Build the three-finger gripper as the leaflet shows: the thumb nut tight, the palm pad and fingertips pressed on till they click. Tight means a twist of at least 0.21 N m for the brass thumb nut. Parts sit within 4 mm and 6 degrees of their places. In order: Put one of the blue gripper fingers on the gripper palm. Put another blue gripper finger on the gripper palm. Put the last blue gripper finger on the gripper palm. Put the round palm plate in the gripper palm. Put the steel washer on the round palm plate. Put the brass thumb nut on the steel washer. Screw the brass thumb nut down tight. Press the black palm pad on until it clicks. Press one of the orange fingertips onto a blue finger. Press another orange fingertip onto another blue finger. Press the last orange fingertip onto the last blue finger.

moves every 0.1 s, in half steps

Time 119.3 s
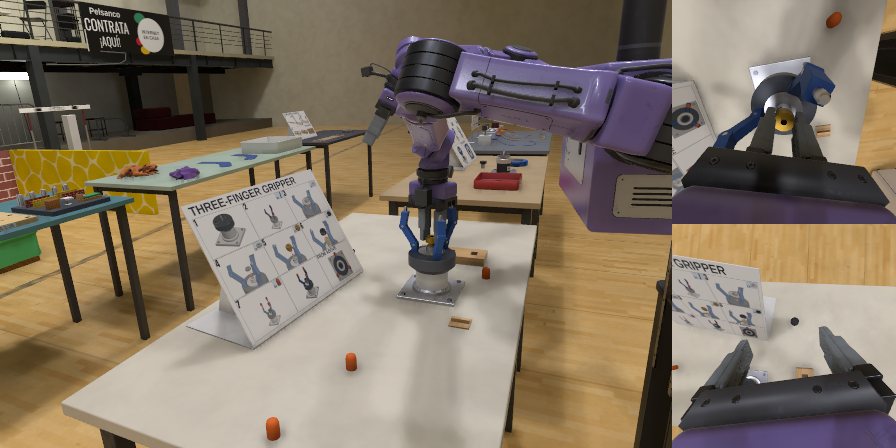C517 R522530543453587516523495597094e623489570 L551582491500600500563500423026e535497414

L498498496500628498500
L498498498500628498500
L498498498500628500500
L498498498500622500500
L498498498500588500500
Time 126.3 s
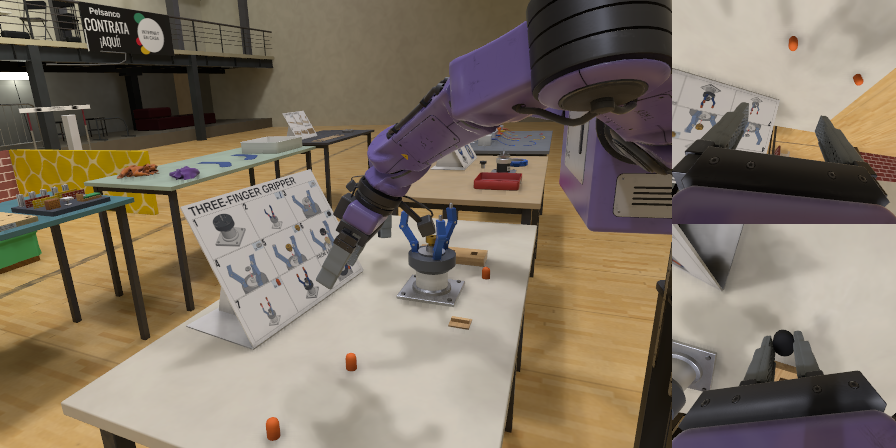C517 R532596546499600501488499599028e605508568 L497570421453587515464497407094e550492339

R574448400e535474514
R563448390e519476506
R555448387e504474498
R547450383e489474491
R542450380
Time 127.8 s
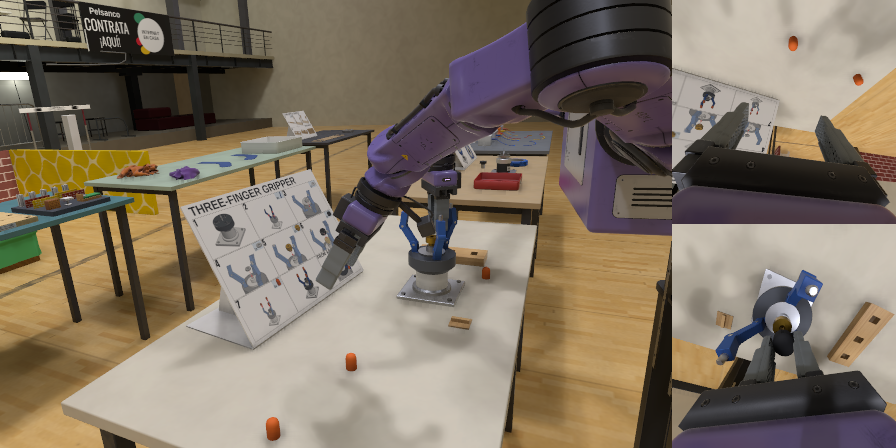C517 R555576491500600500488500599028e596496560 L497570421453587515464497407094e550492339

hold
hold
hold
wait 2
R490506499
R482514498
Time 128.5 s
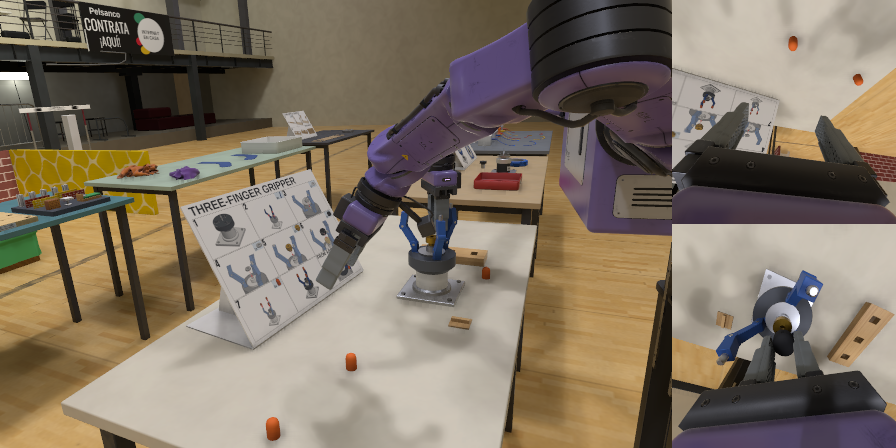C517 R554576491500600500488500599028e596497560 L497570421453587515464497407094e550492339

R480520498
R484522498498500502500
R492520501498500502490
R496518502500500502490
R500516500500500500490
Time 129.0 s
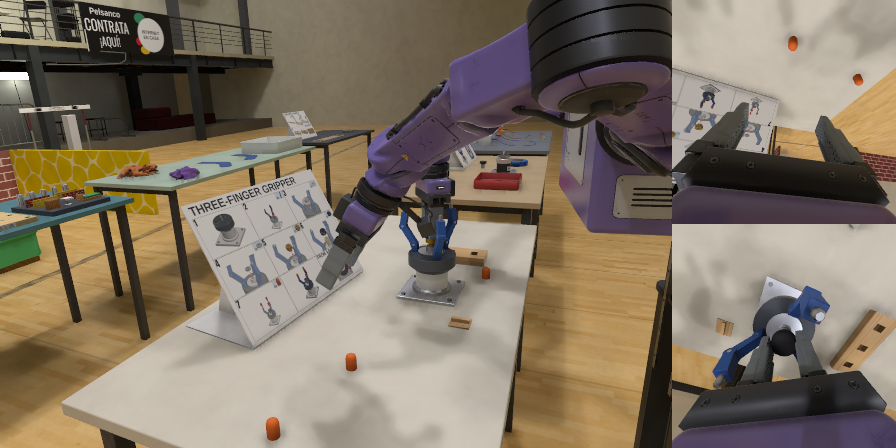C517 R551580491500600500488500599033e594499559 L497570421453587515464497407094e550492339

R500518500500500500490
R500518500
R500524500
hold
hold
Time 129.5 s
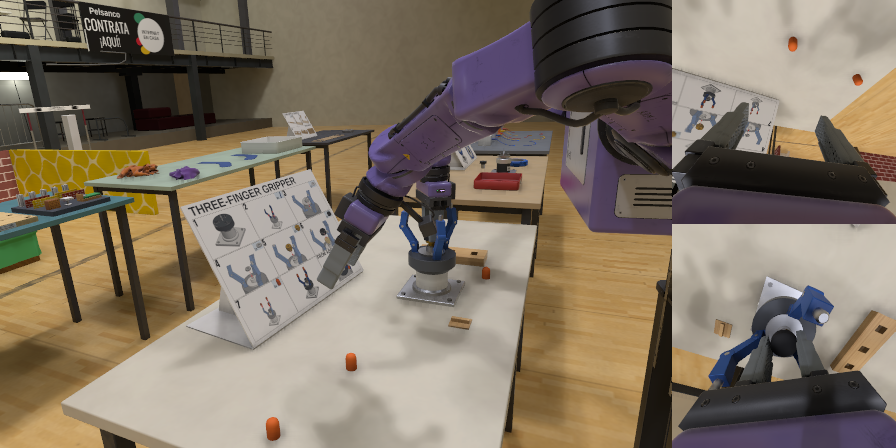C517 R551581491499600500488500599035e593500558 L498570421453587516464497407094e550492339

hold
hold
hold
R500504500
R500494500
R500492500
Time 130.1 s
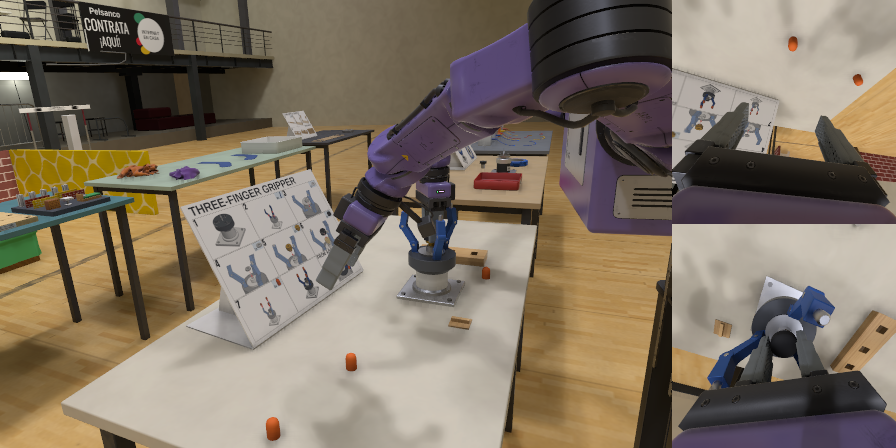C517 R551582491500600500488500599035e593500558 L497570421453587515464497407094e550492339

hold
hold
R500492500500500500512
hold
hold
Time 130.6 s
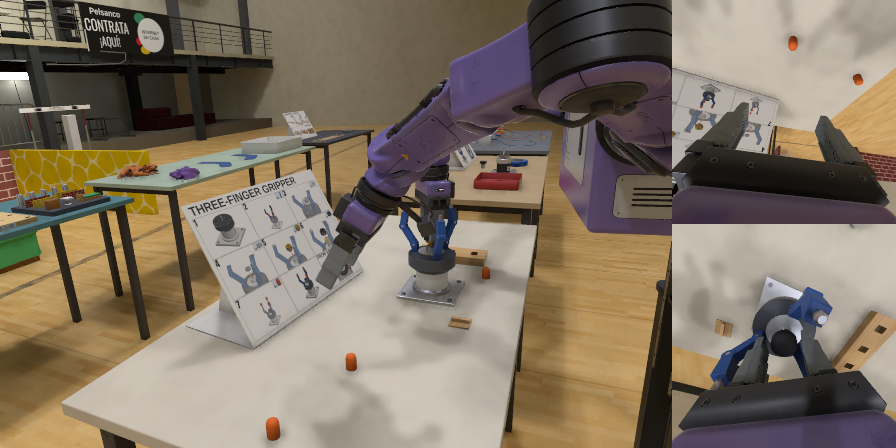C517 R551581491500600500487500599047e593499558 L497570421453587515464497407094e550492339

hold
hold
hold
R502478500 L506478503498492496500
R501454506500500502507 L515460508497482492495
R500440540505500509500 L537452528498472486500
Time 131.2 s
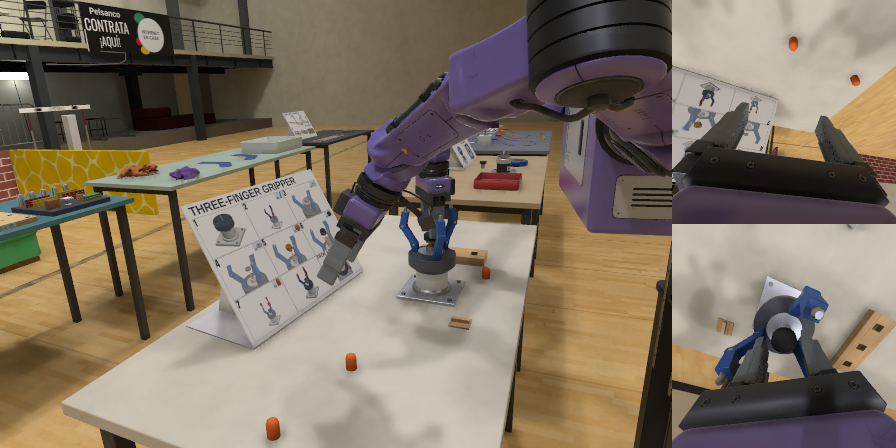C517 R551577491500600500488500599051e594498559 L498567422454588513468498405094e550490340

R497442580508500515510 L563462549496464481490
R497448614512500517500 L585476570496462479500
R496454628514500520508 L596488581496460477484
R495458634516500522500 L601494584499460476500
R495460632518500522507 L603496584501460476495
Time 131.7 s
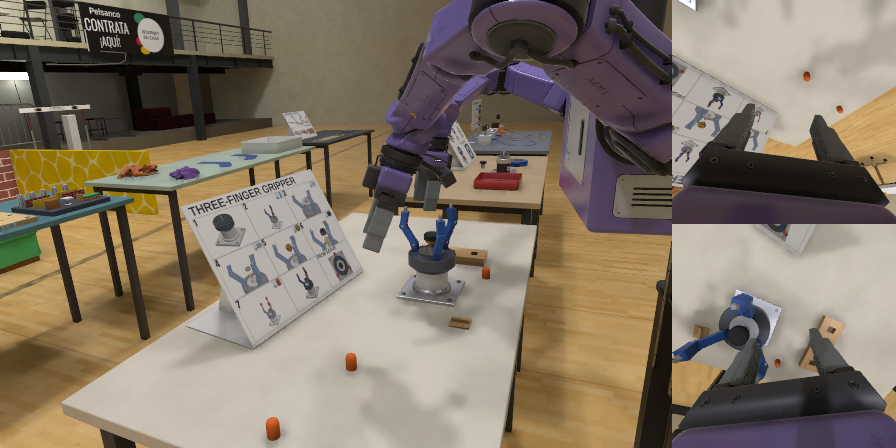C517 R550566513486599508488491599069e613493569 L515562436466594499496498400078e543480358

R495460632518500522500 L603496584503460476500
R495458632518500522508 L605496588505460476494
R495458634515502524500 L605496590505460476500
R495458634515502524507 L605494590507460477495
R495460632516500522500 L605494590509460477500
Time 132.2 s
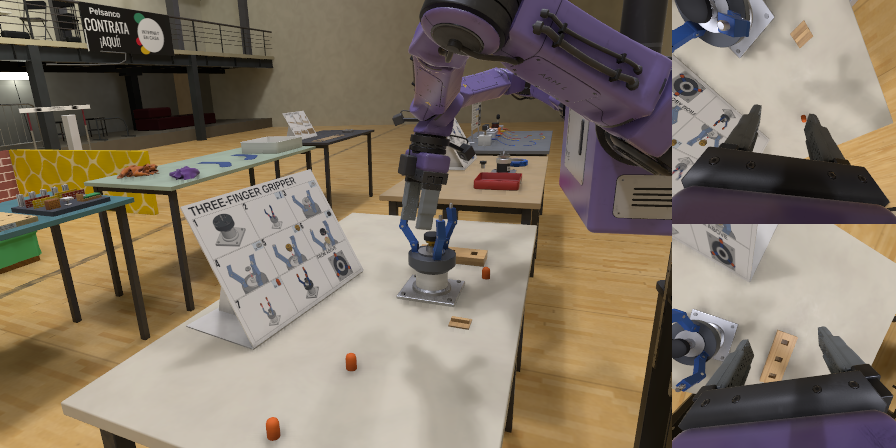C517 R549557542469593518491478597091e637499575 L537560454483598494526498403062e538478379

R496460626518500520503 L605494590511460477495
R498466606514500518500 L603494590511460477500
R499474580511502513500 L602494592512460479494
R499486548507502509500 L602494594514460479500
L600494594516460480495
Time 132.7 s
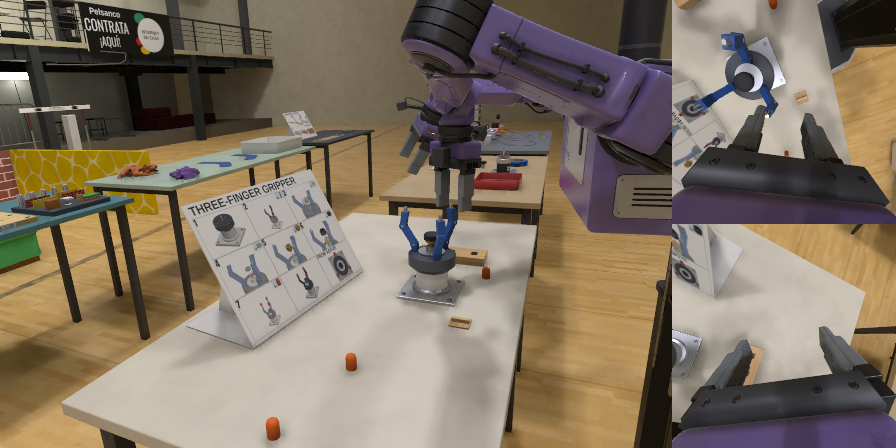C517 R548550563458587526495469595094e651508576 L560559474500600499553499415051e536483397

L596496591516460480500
R500500500 L591502587518460482497
R500500500 L584514580518460484500
L572528572520460484500
L560546561522460486500
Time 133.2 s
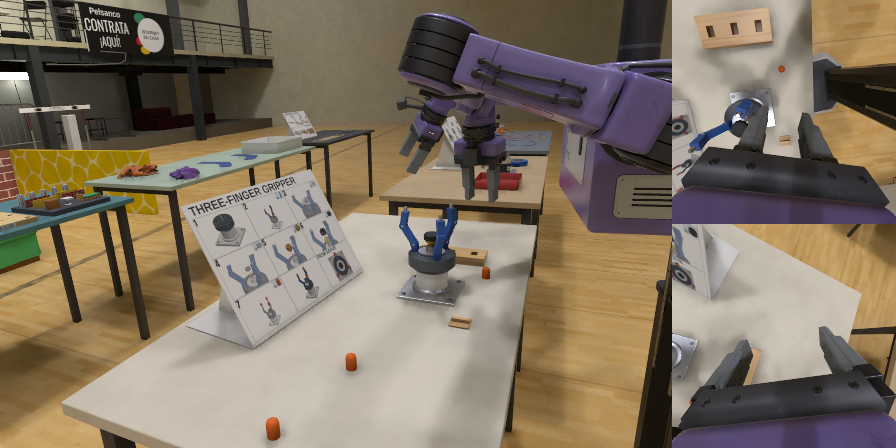C517 R548550564458586527495468595094e651508576 L580561492511599512576499435043e536490412

L547562549522458486497
L532580538521460488500
L521594529521460488500
L510602519523462491500
L503606510521464492500
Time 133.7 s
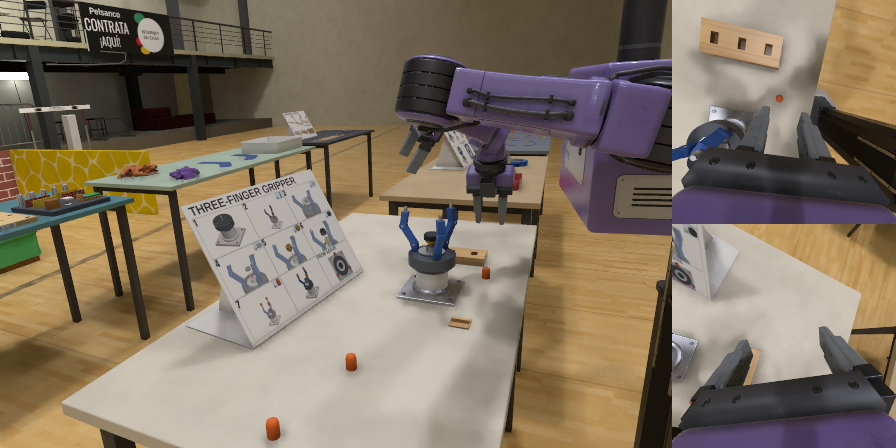C517 R548550564458586527495468595094e651508576 L587576500513595528591500458040e535502417

L499608506521466494500
Re498500500 L498606504521468496500e494582495
L498592504519472496500
L498572502514478498500
L498544502510486499500
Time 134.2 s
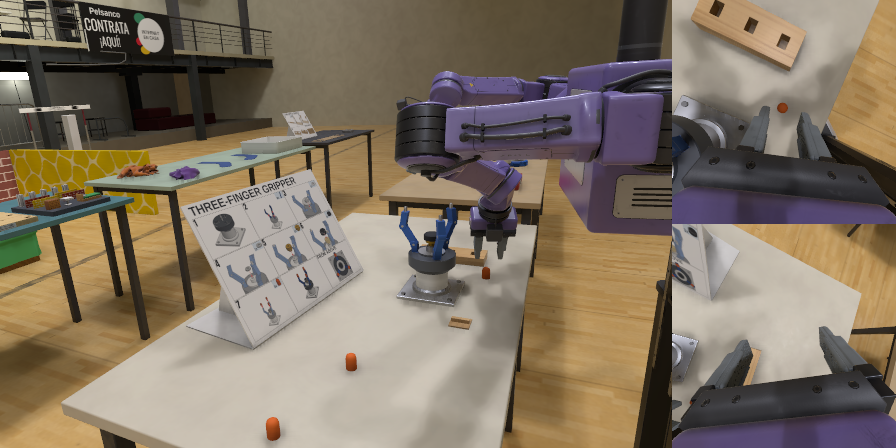C517 R548550564458586527495468595094e651509576 L587598502508589545598500482040e534518416

L498522500
hold
hold
hold
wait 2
L501518510
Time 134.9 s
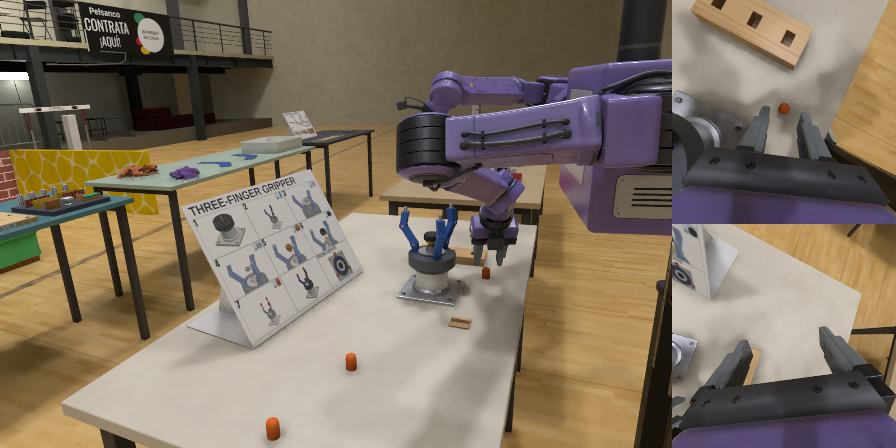C517 R548550564458586527495468595094e651509576 L586601502507588547599500485040e534521416

L502536518
L503548525498500500500
L503546525
L504532519
L501520510
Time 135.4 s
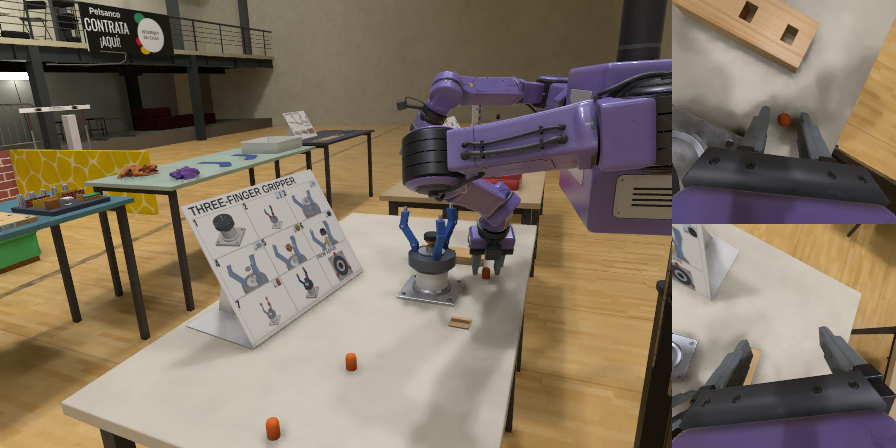C517 R548550564458586527495468595094e651509576 L587610506507589546599500485040e537526420

hold
L500504500
hold
hold
hold
L500500500500500500460
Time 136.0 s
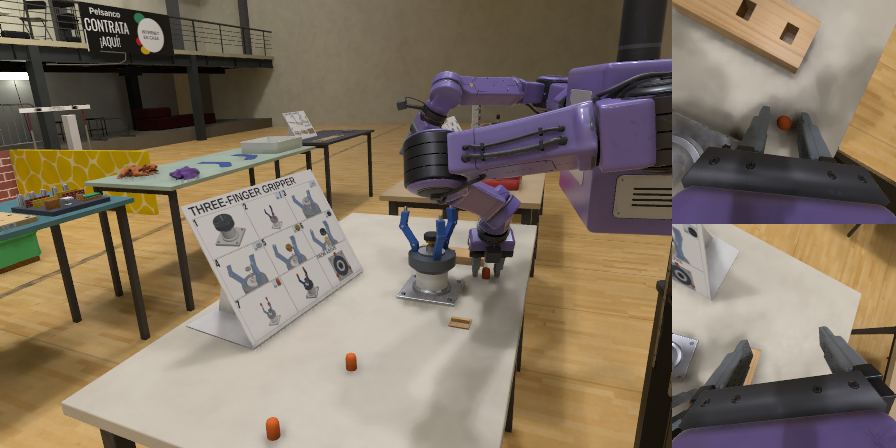C517 R548550564458586527495468595094e651509576 L587611507507588546599500485040e537527421

hold
hold
hold
hold
hold
L500474500500496500500
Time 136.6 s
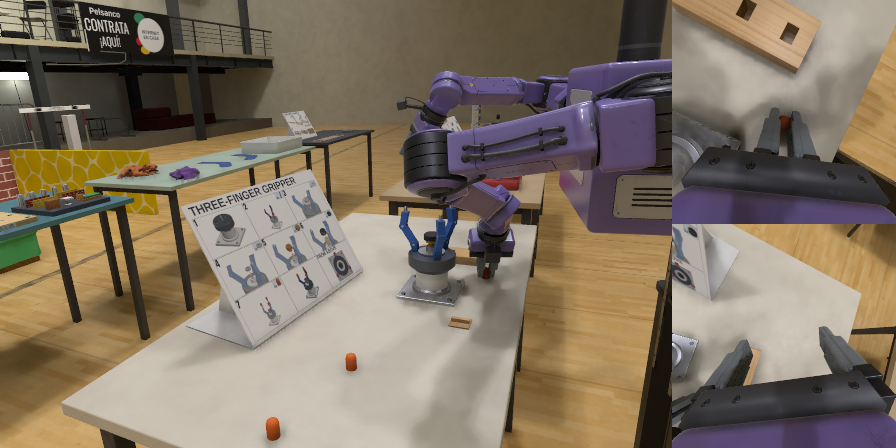C517 R548550564458586527495468595094e651509576 L587611507507589546599500485016e537527421

L500446500500492500500
L498410500500486500500
L498386500500480500500
L496370500500474500500
L494366499500472500500
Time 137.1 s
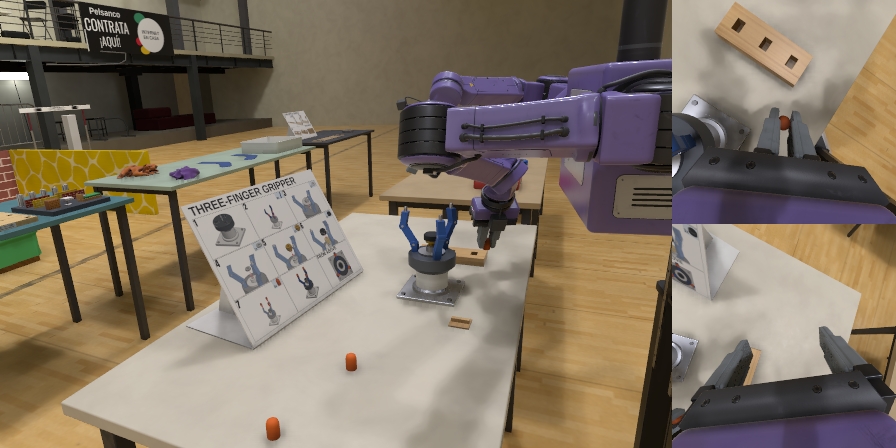C517 R548550564458586527495468595094e651509576 L587592507502588547600500497016e535517419

L484366496500470500500
L471368493500470500500
L447378486500468500500
L424392479500466500500
L400414473500466500500
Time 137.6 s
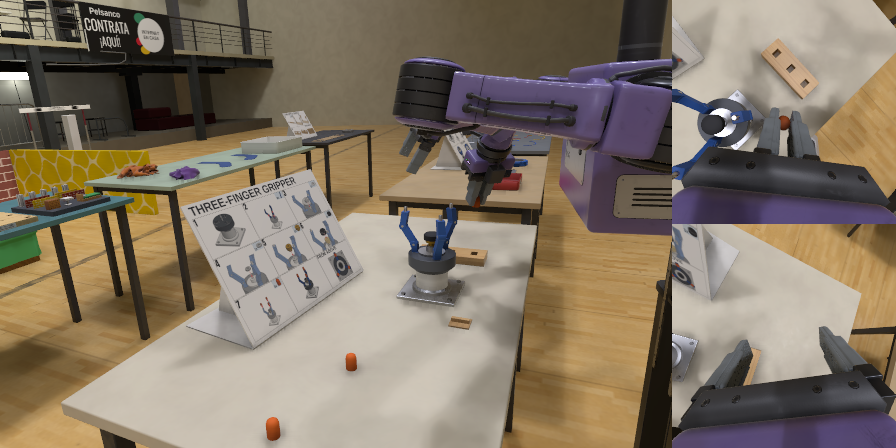C517 R548550564458586527495468595094e651509576 L579565505491588546598500520016e534502413

L383432467498468500500
L371450463498470500500
L367462463500470500500
L367476463500472500500
L375490466500474502500
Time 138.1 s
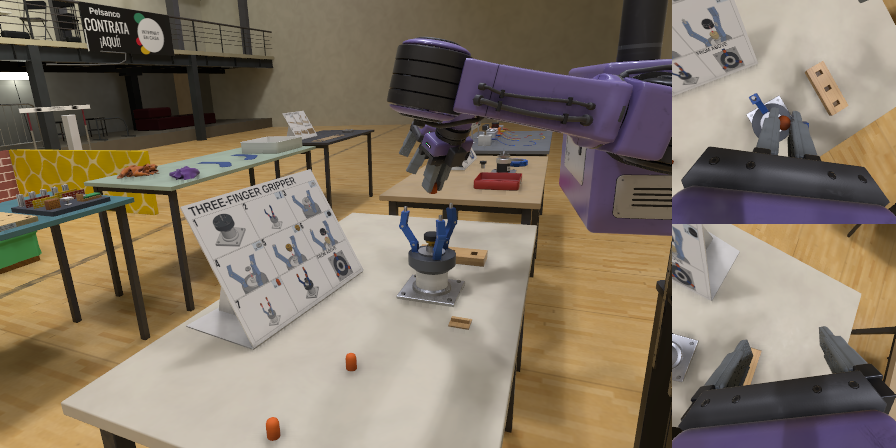C517 R548550564458586527495468595094e651509576 L549553496480588543590500543017e530497396

L408514474500480502500
L447534484
L479532494
L494518499500498500500
hold
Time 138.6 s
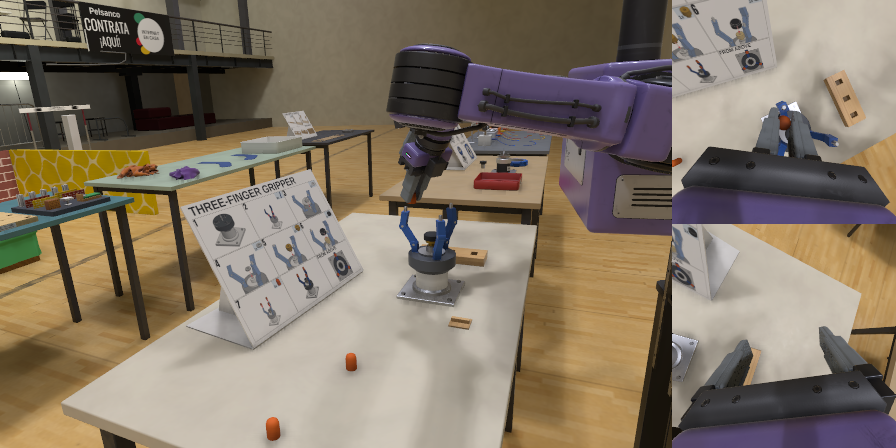C517 R548550564458586527495468595094e651509576 L539558494477588541587500549018e529499391

hold
hold
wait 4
L493502511
L485506523
L483512526498500500500
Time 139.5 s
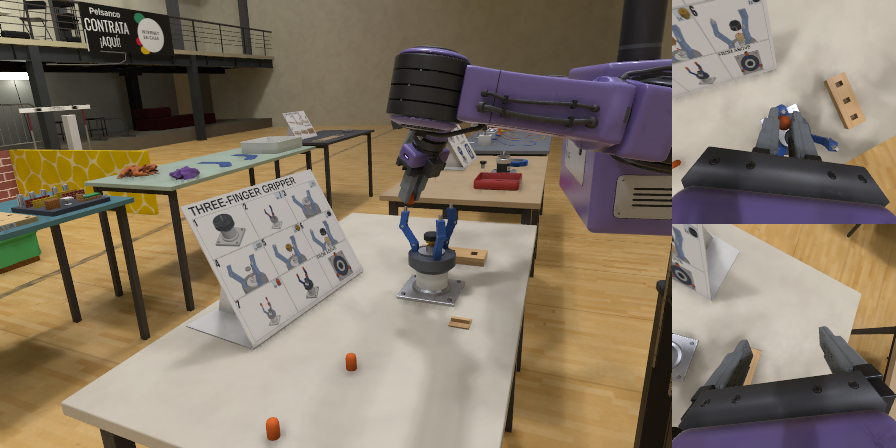C517 R548550564458586527495468595094e651509576 L538559496477588541587500550018e529500393

L485516523
L492516515
L497518508
L498518502
L498522500
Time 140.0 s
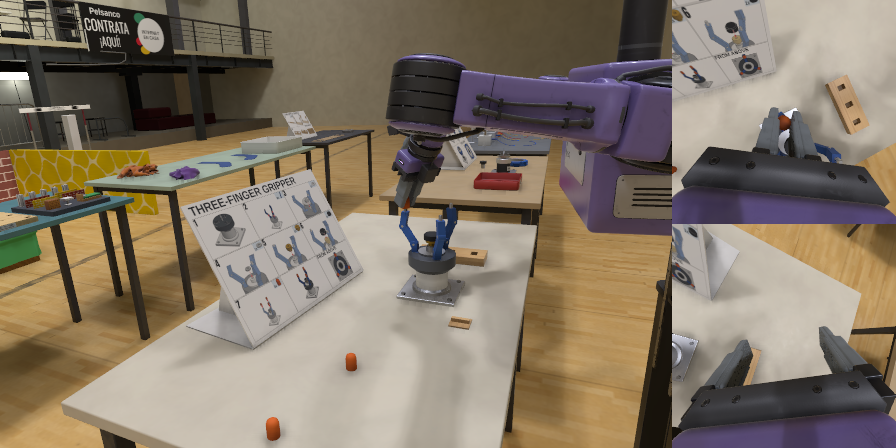C517 R548550564458586527495468595094e651509576 L537562499477588540587500550018e529502396

L498524502
L498528502
hold
L500520502
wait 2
L500506500
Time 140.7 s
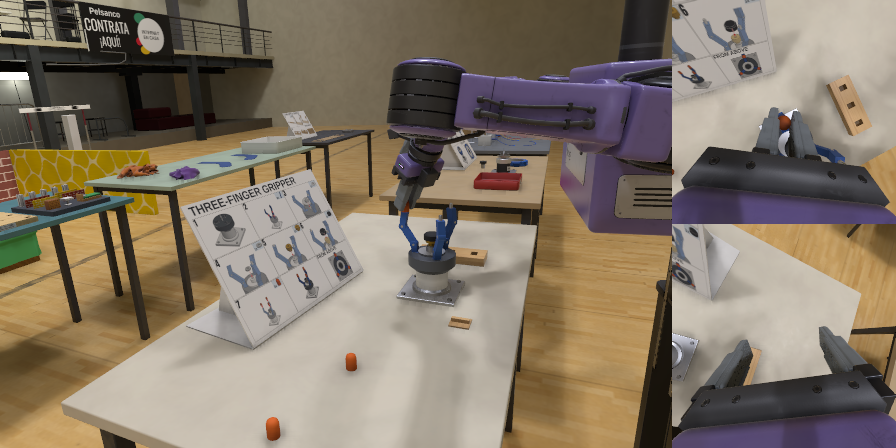C517 R549550563458586527495468595094e651509576 L536564499476588541587501550018e529503396

L500498498
L500496500
hold
hold
hold
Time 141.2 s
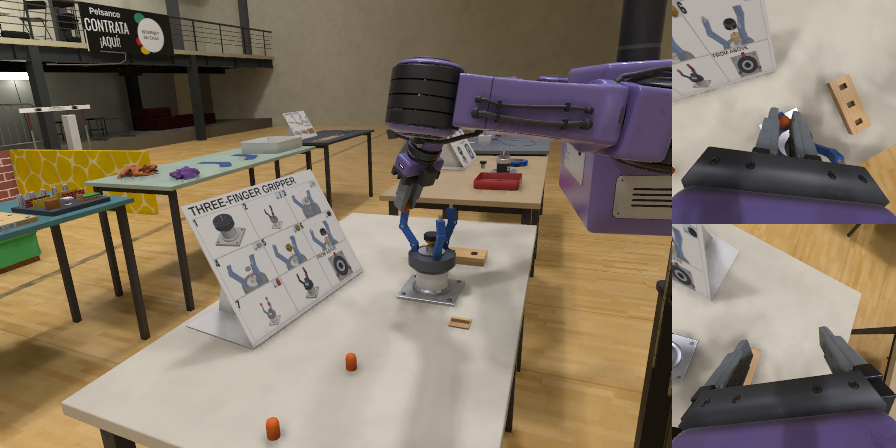C517 R548550564458586527495468595094e651509576 L536564499477589540587500550018e529503396

hold
hold
L498498500
L498500500502500500516
hold
L502504498500500500500
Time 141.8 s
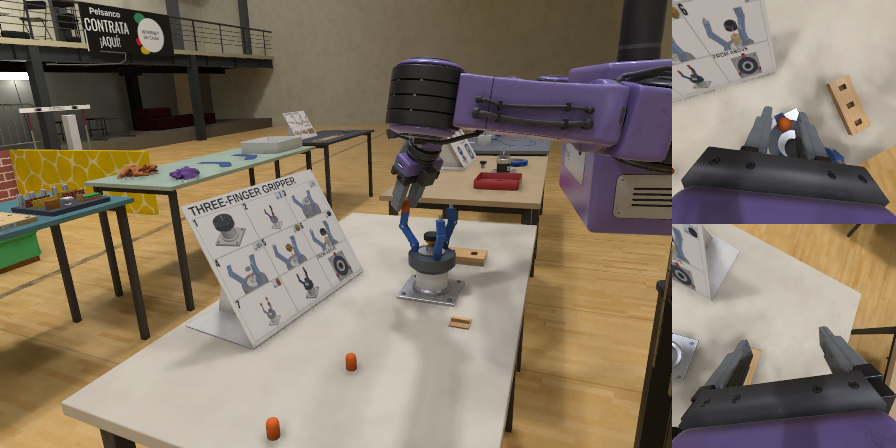C517 R548550564458586527495468595094e651508576 L536564499477588541587500550034e529503396

hold
hold
L500500500
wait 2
L500478500
L498456496
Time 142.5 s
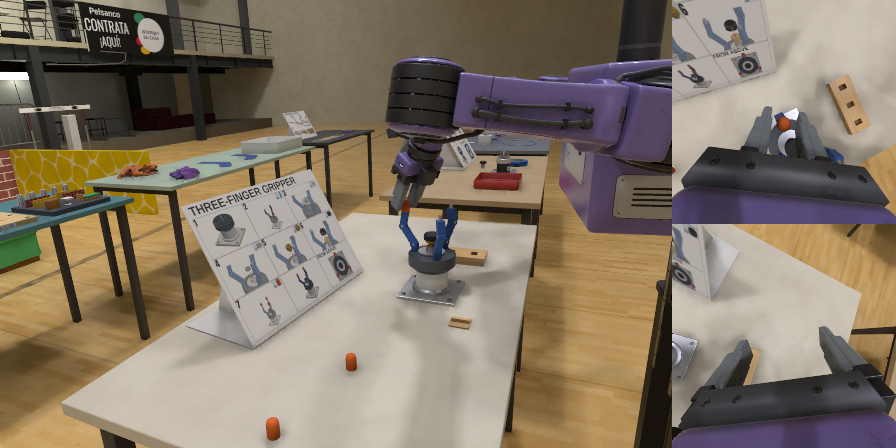C517 R548550564458586527495468595094e651509576 L536562499477589540587500550034e529502396

L491444475500494500500
L480454447498486498500
L467486418496478498500
L457520399494472497500
L454544388494470495500
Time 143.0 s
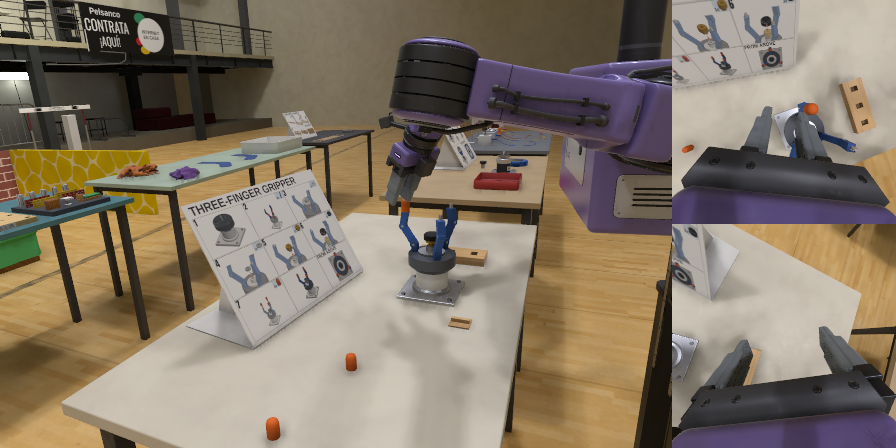C517 R548550564458586527495468595094e651509576 L530558485473589535580500561034e529498385

L453550384494470495503
L453554382494470495500
L453552382494470495500
L455552384494468495500
L455552384494468495500
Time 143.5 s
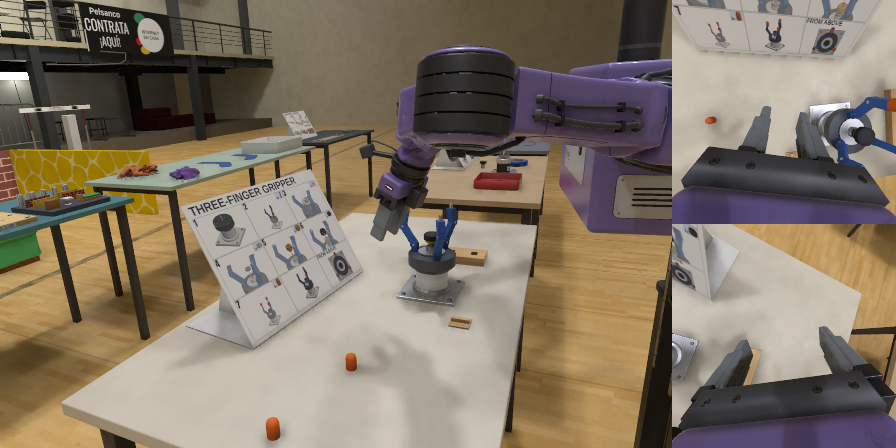C517 R548550564458586527495468595094e651509576 L521568462469591527566500575037e532502365

L455554384494468495500
L455554384494470495503
L455552384494470495500
L455552384497470494500
L454554386496470496500
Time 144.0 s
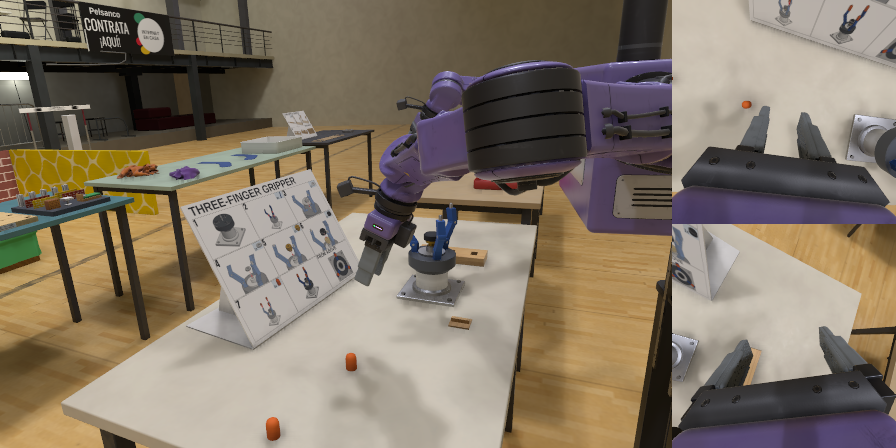C517 R548550564458586527495468595094e651509576 L510580434468593516545500590040e540507347

L458560393496472496500e543532438
L466574410496476496500
L474584431498482496500
L485580458498488498500
L492566479
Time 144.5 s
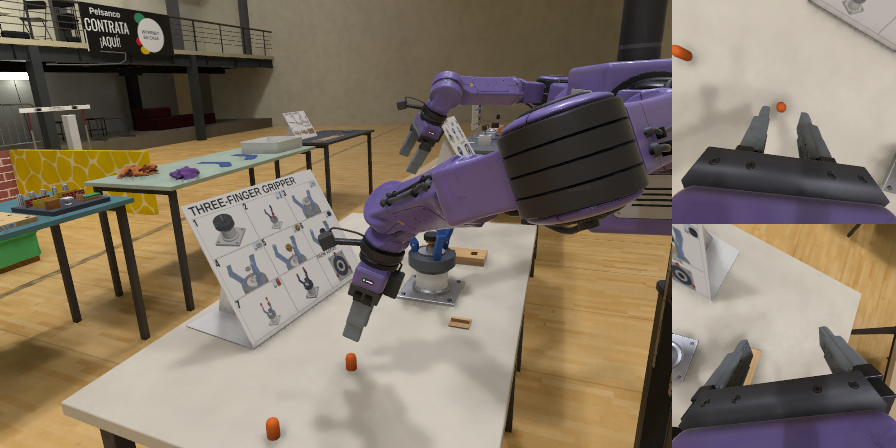C517 R548550564458586527495468595094e651508576 L504595418469595510531500595040e546514338

L499540494
hold
hold
L500500500
hold
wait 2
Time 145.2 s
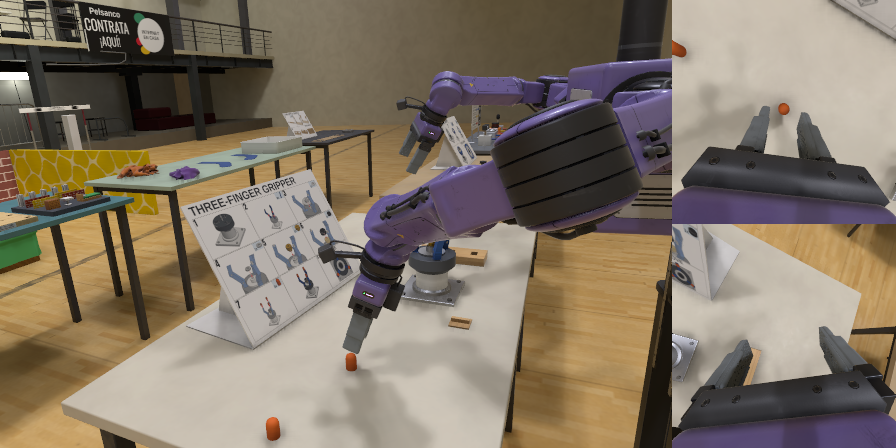C517 R548550564458586527495468595094e651508576 L504600418469594510530500595040e546516339

L496514502
L492528503
L487542505
L485546504
L487540505
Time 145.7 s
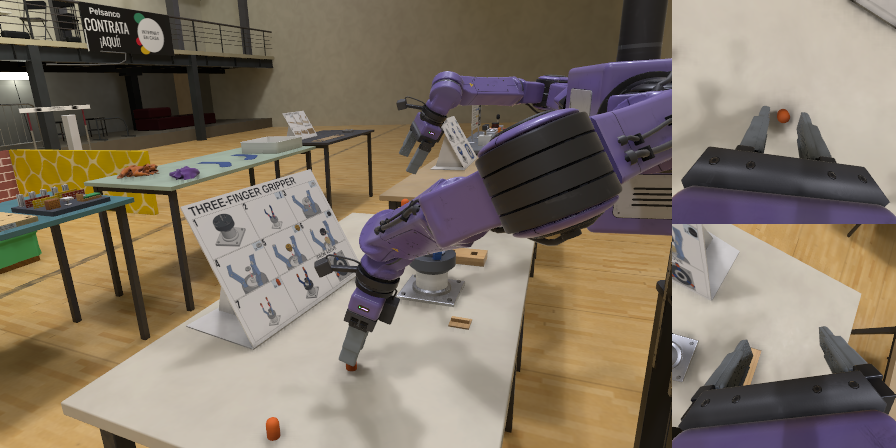C517 R548550564458586527495468595094e651508576 L501607419469595510531500595040e544518342

L490530503
L494518503
L496510500
L498504500
L500502500
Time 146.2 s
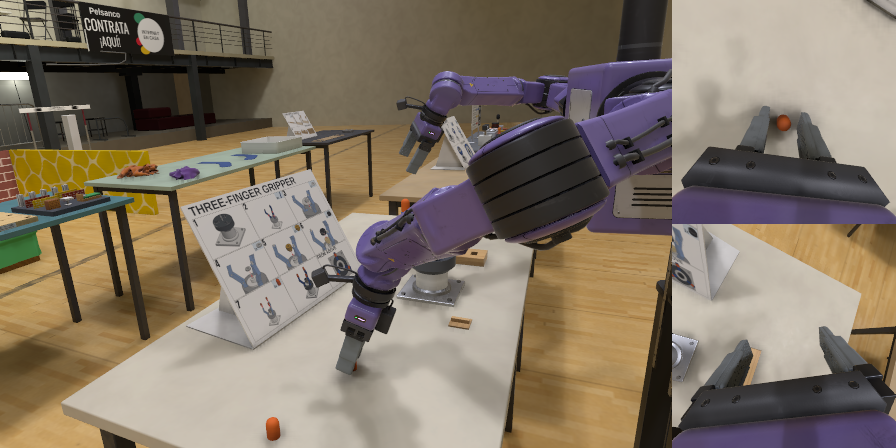C517 R548550564458586527495468595094e651508576 L500611419469594510530500595040e542519344

hold
L500500500500500500460
hold
hold
hold
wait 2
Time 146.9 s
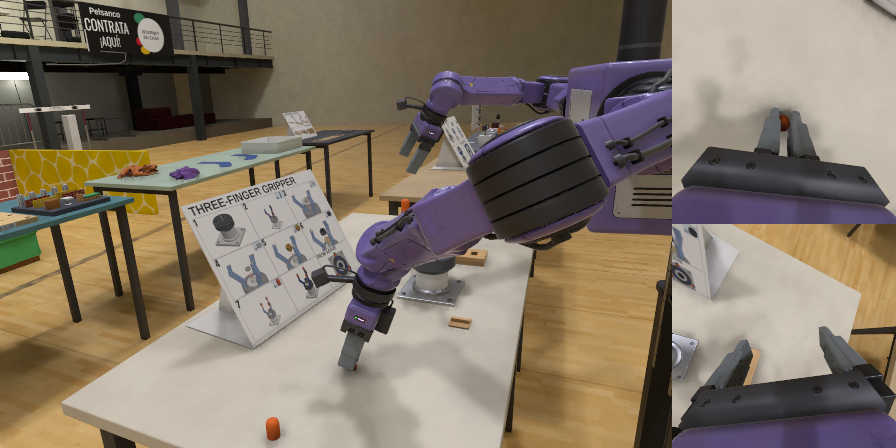C517 R548550564458586527495468595094e651508576 L500611419469594510530500595016e542519344

L502480502
L507458507500502500500
L527438525500506500500
L549432548500512500500
L565428566500518500500
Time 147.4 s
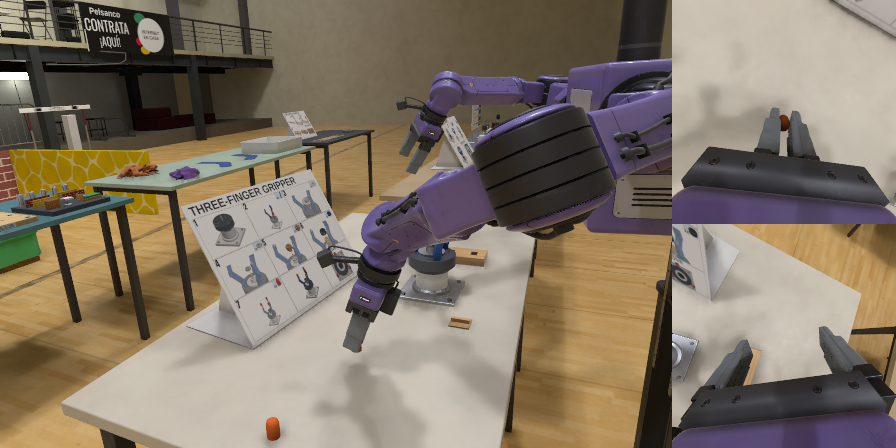C517 R548550564458586527495468595094e651508576 L504602422469594511533500594016e543516343

L572428572500520500500
L576430575500520500500
L576432575500520500500e475478540
L576432575500520500500e473476545
L576430575500520498500e472474551
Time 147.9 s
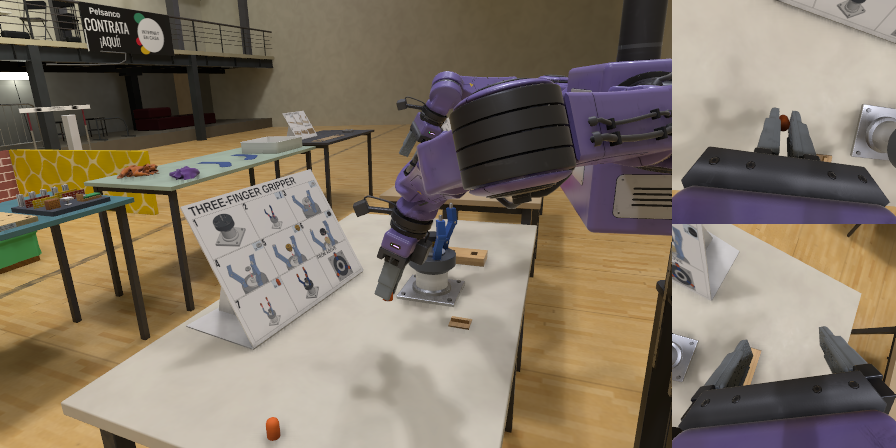C517 R548550564458586527495468595094e651508576 L520587439470594516547500588016e538510350

L578430575500520498500
L576430575500520498500
L578430575500520500500
L576430575500520500500
L576430575500522500500
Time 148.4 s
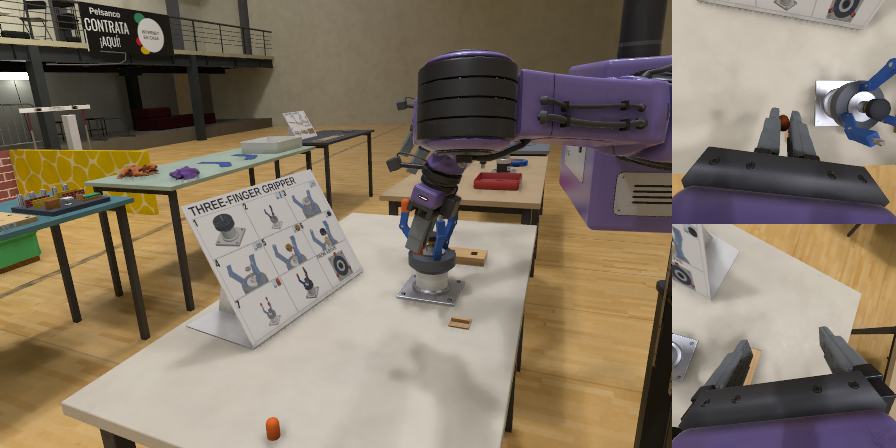C517 R548550564458586527495468595094e651508576 L535573453473594519559500581016e532503364

L576432575500522500500
L576432575500520500500
L573438570500518498500
L556464555500514498500
L538492536500510498500
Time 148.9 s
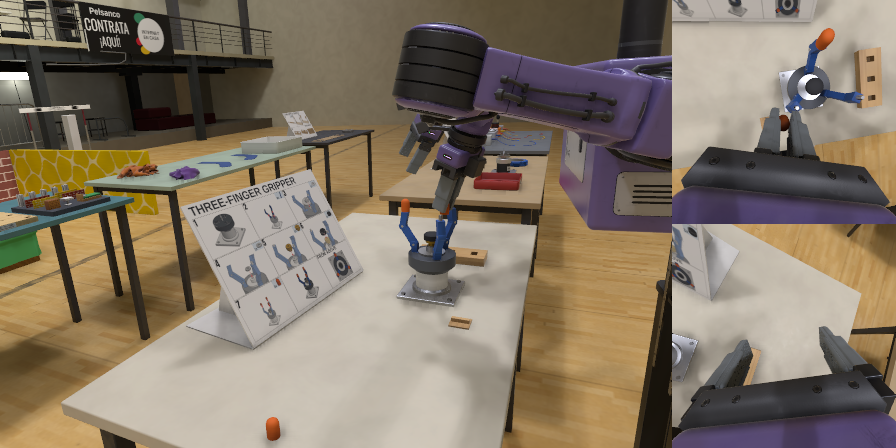C517 R548550564458586527495468595094e651508576 L552558469476594523570501571016e530495383

L518506518
hold
hold
L500500500
hold
hold
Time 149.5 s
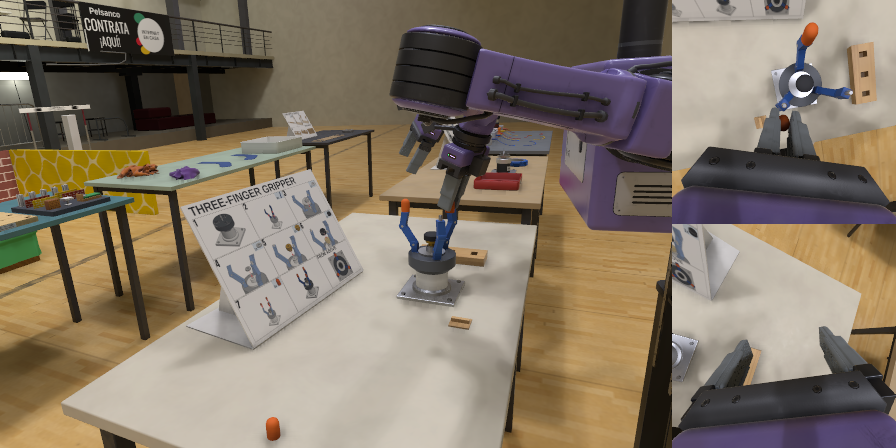C517 R548550564458586527495468595094e651508576 L555559473477595523572500569016e530495386

hold
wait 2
L491504509
L482506518502500502500
L477510522
L480514518
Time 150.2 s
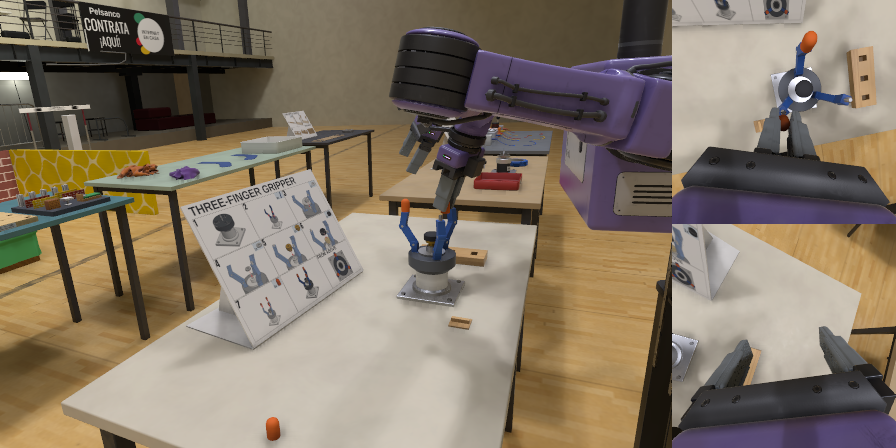C517 R548550564458586527495468595094e651508576 L553559475477594524572500569016e530496387

L489516511
L495518506
L498520502
L498522500
L498524500
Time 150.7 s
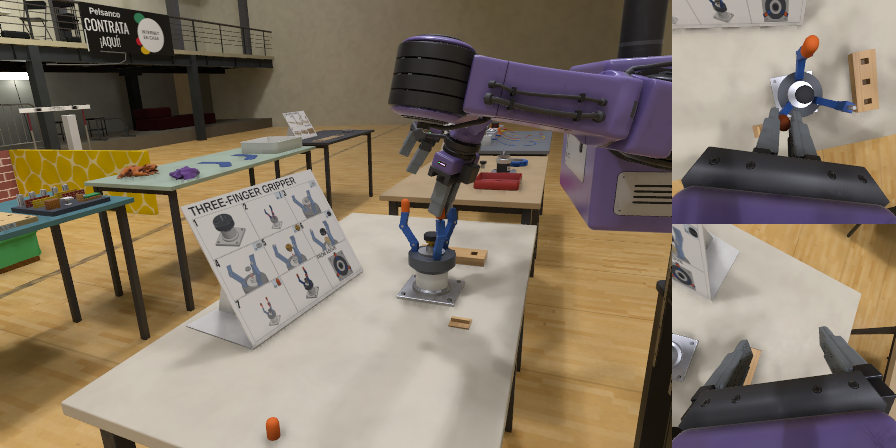C517 R548550564458586527495468595094e651508576 L551563477476594524572500569017e529497388

L498528502
hold
hold
hold
L500508500
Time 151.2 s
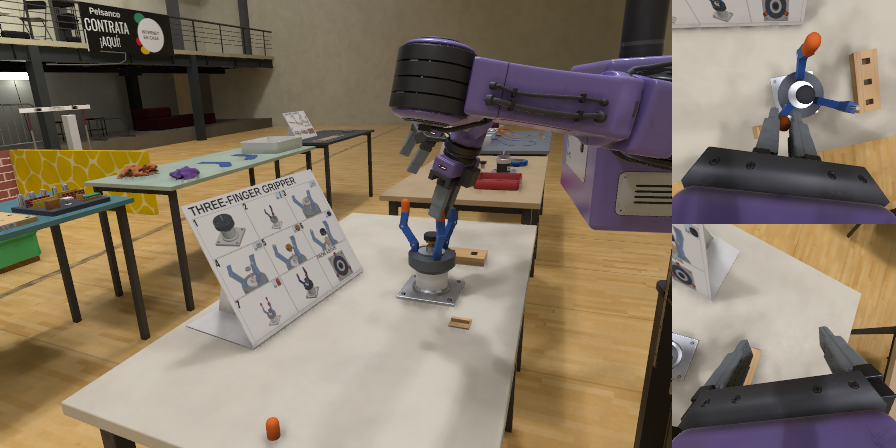C517 R549550563458586527495468595094e651508576 L551564477476594525572500569018e529498388

L500498500
L500496500
hold
hold
hold
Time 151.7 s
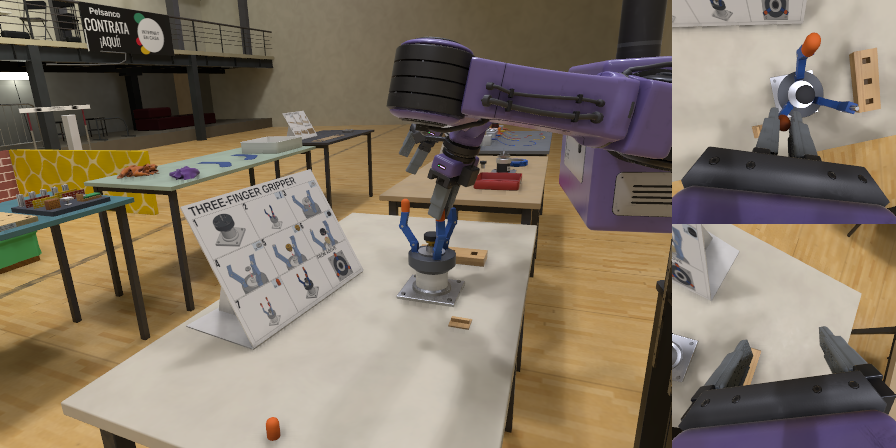C517 R548550564458586527495468595094e651508576 L551564477477594524572500569018e529498388

L500500498
L500502498500500500516
hold
L500502500
hold
hold
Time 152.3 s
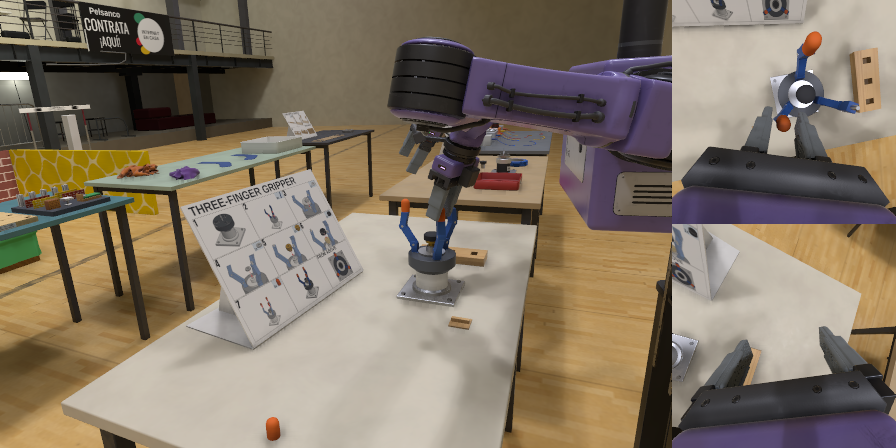C517 R548550564458586527495468595094e651508576 L551564477477594524572500569034e529498388

hold
L500476500
L498452496
L481442474500494500500
L462452447502488502500
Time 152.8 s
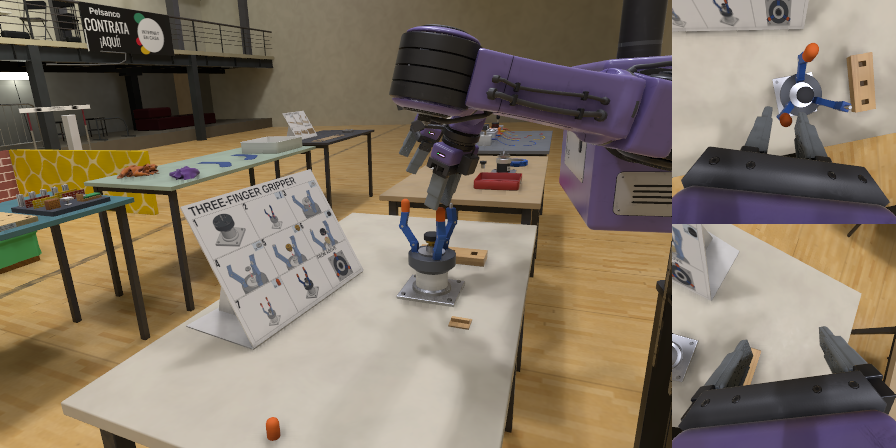C517 R548550564458586527495468595094e651508576 L549557475476594524571500570034e530495386

L438484421502480502500
L424512405504476504500
L417534396504472504500
L415540394504472504503
L417542394502472504500e537540387
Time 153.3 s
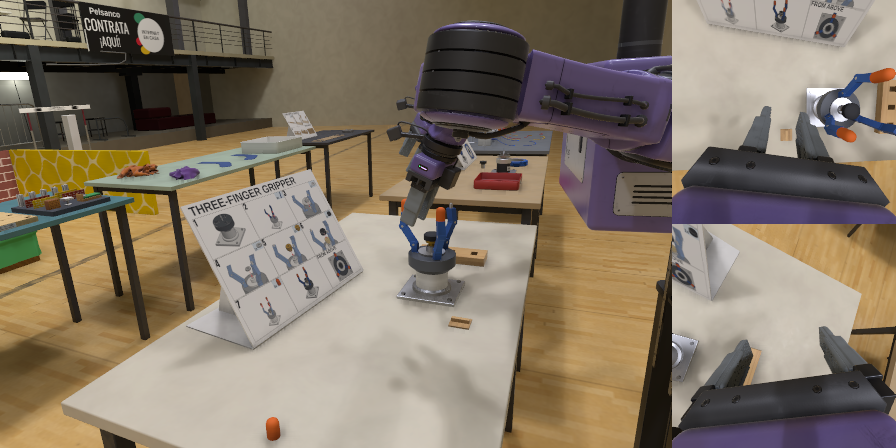C517 R548550564458586527495468595094e651508576 L533560454469593522557500582037e534497363

L417542392502472504500
L417544392502472504500
L415542392501472506500
L415542392501472506500
L415542392501472506500
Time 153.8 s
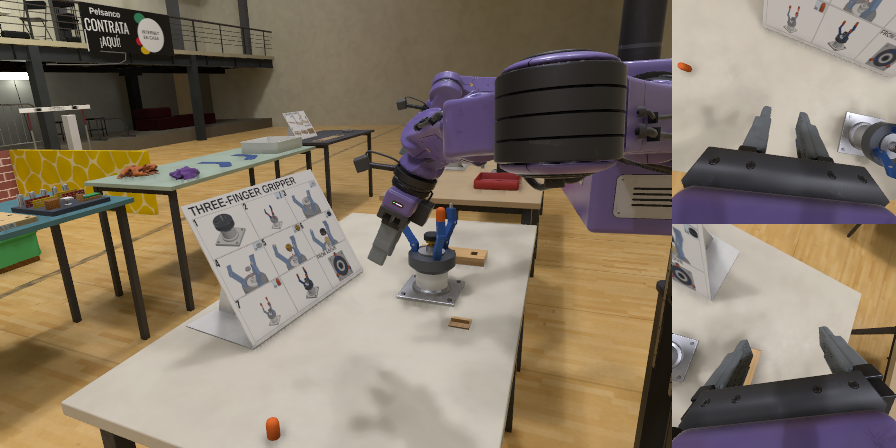C517 R548550564458586527495468595094e651508576 L515569431462591516539499592037e545506341

L415542392501472506500
L416542390501472506500
L416542390499472506500
L416540390499472506503
L417540392499472506500
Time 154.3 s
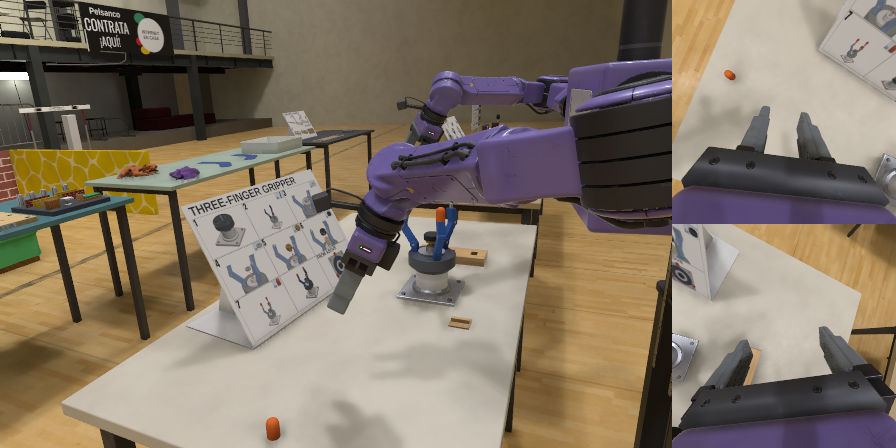C517 R548550564458586527495468595094e651508576 L496578407456589509519500598040e556511329

L417540392501472506500
L419544394501472506500
L421548397501472506500
L432564410499476506500
L446578428500482504500
